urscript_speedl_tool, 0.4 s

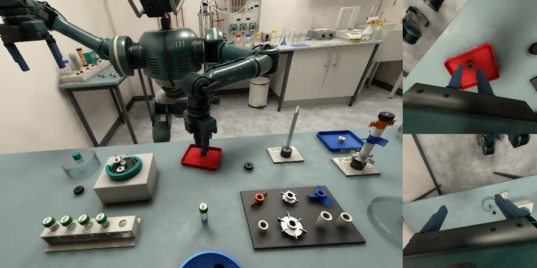R -526 120 609, 0 100 0, 100 0 4, 110. L -24 378 470, 0 100 1, 59 0 -81, 31. Base. Camera 1203, -4 57 82, 100 7 0

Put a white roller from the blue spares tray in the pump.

speedl(in_tool([0.000, 0.000, 0.000, 0.00, 0.00, 0.00]), a=5) # right
rq_move(0) # right
speedl(in_tool([0.001, 0.001, -0.190, 0.00, -0.01, -0.15]), a=5) # left
rq_move(184) # left
set_base([0.000, 0.000, 0.000])
